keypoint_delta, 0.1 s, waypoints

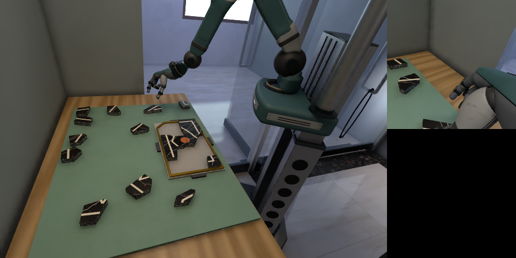R -142 408 867, -36 86 -36, -70 0 71, 37, tips 15 11 124, 15 83 126, 6 43 74. Base. Camera 515, 6 56 83, 99 -11 0

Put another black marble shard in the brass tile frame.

R500511500503500497497500503t500500500i500500500m500500499 B500500500
